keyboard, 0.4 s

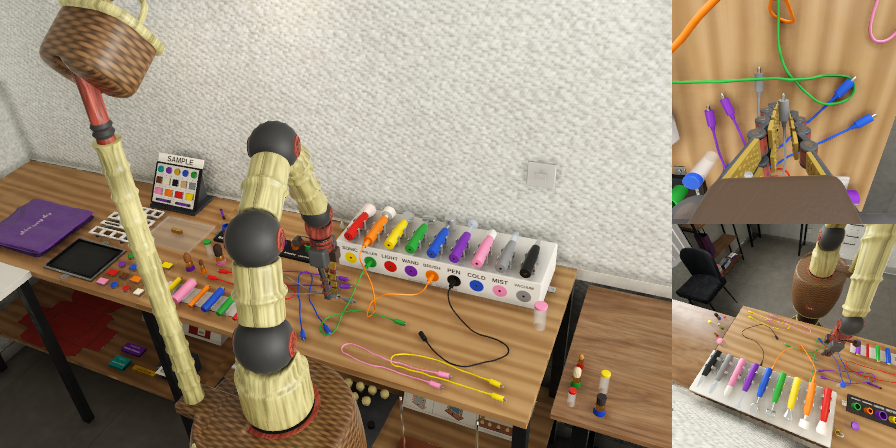R -159 1254 1478, 0 100 0, -39 0 -92, 12. Base. Camera 1319, -6 57 82, 99 11 0

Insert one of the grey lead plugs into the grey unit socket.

> a15 r108 s27 q8 x12
